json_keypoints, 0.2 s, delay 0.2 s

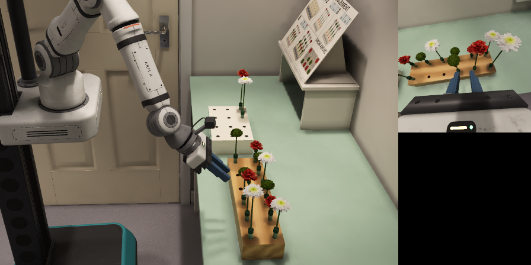R 536 -437 986, 71 -9 -70, -13 -99 0, 24. Base. Camera 346 -1439 1750, 10 84 -53, 99 -11 2
{"arm": {"points": [451.0, -426.1, 1070.0, 539.0, -415.6, 986.2, 533.3, -458.8, 986.0]}, "base": [0.0, 0.0, 0.000]}

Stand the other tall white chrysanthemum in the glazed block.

{"arm": {"points": [455.5, -511.8, 1068.1, 544.2, -503.9, 984.8, 537.4, -546.9, 984.8]}, "base": [-0.1, 0.0, 0.000]}
